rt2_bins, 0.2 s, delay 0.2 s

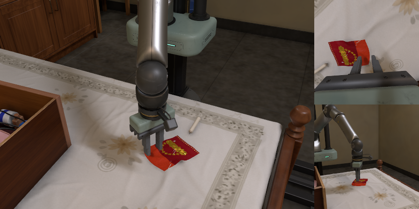R 588 268 50, -1 0 -100, 88 -48 0, 28. Camera 1126 554 638, -72 -37 -59, -45 89 -1

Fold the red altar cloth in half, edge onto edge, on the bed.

0 128 128 128 128 128 128 190
